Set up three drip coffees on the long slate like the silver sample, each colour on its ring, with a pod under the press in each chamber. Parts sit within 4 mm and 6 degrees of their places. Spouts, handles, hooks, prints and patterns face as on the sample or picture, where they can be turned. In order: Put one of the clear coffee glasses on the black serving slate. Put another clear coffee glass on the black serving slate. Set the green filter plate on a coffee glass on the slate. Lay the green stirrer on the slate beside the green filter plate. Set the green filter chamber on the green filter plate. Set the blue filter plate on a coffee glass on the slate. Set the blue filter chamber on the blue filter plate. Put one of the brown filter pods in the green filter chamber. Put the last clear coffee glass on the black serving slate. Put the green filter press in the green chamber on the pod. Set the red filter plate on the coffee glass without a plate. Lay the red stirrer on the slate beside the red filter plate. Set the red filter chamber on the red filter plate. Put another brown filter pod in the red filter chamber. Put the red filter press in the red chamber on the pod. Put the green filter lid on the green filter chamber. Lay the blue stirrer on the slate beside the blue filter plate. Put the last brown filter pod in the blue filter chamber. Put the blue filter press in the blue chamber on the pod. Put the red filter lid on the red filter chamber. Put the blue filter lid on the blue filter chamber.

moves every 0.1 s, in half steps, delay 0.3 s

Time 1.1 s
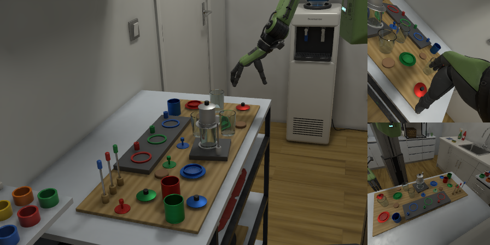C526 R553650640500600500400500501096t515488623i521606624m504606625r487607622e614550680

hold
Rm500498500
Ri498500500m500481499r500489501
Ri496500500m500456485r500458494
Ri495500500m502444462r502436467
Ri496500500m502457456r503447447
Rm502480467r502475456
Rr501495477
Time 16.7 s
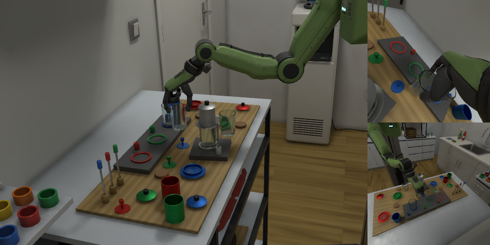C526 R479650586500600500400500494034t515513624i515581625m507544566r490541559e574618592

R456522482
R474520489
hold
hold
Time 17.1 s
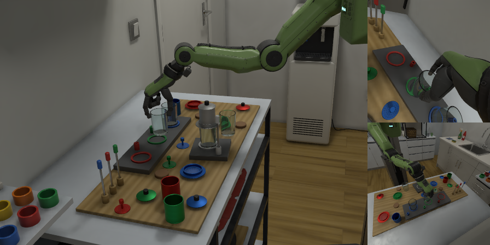C526 R465652581500600500401500489035t515513624i515581625m507544565r490542557e562607590

hold
R500500500
hold
hold
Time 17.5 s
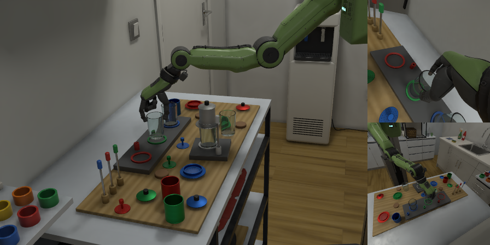C526 R464654580500600500401500489035t515513624i515581625m507544565r490542557e561606590

R500502500
R499506501
R499510501
R500512500
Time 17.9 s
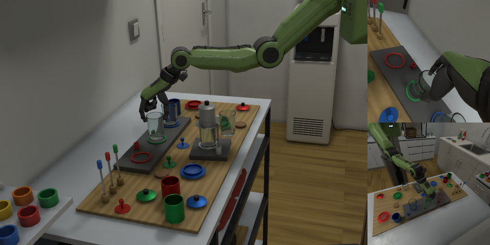C526 R464654580500600500401500489035t515513624i515581625m507544565r490542557e561606590

R500512500
R500510500
R500506500
R503506500t500506500i501494500
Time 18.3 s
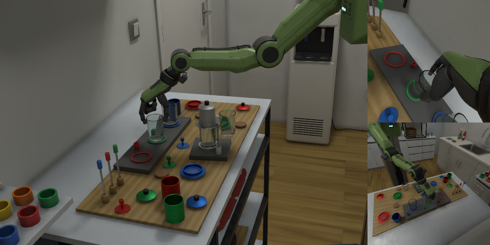C526 R464657580500600500401500489035t515513624i515581625m507544565r490542557e561606590

Rt500502500i500498500
Rt500499500i500501500
Rt500498500i500502500
Rt500496500i500503500
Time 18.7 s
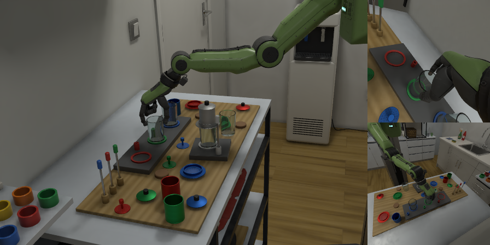C526 R464658580500600500401500490035t515512625i515581625m507544565r490542557e561606590

Rt500495500i500504500
Rt500493500i500507500m500499504r500499504
Rt500494500i500506500m500500506r500499505
Rm500500506r500499506
Rm500500505r500499505
R500498500m500500504
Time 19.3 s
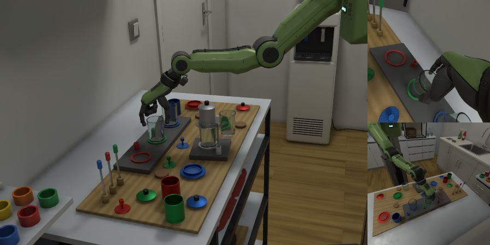C526 R464658580500600500401500490045t515506625i515588625m507543567r490541559e561606590

R500484500r500500502
R501470501t500499500i500501500r500500501
R517460511500502500500
R536458523500504500500
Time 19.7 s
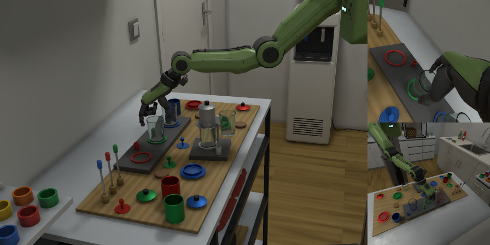C526 R464657580500600500401500490049t515503625i515590625m507543573r490540565e561606590

R556466537500508500500
R567480546500512500500
R581498554501516499500
R589510558501518499500
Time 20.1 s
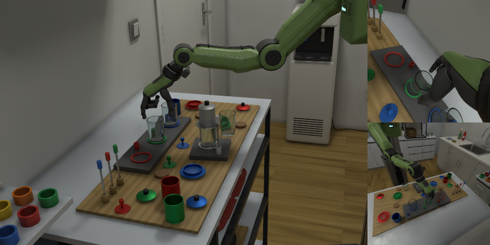C526 R469649583499600500400499491050t515502625i515591625m507544574r490540566e567612591

R593518562501520499500
R594522564500522500500
R593526562500524500500
R591532561499524499500
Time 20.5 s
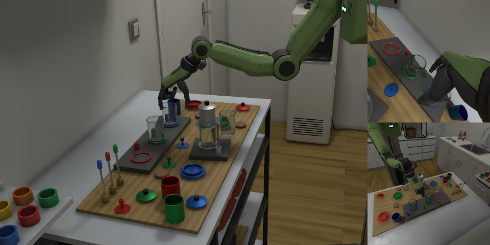C526 R485649594499600500400499503050t515502625i515591625m507544574r490540566e582623598

R587540559500524497500
R584548557501522499500
R579548554500520500500
R571544547500518500500
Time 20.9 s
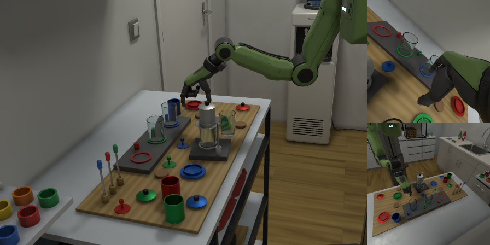C526 R507656608500600500402500522050t515502625i515591625m507544574r490540566e601630607

R553532535500512500500
R534522522501508499500
R514510511
R504504504
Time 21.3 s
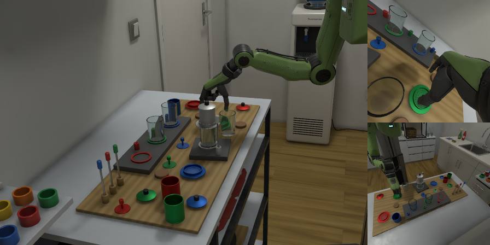C526 R520664617499600500406500533050t515502625i515591625m507544574r490540566e617631616

hold
R500500500500500500500
R500502500
R500512500
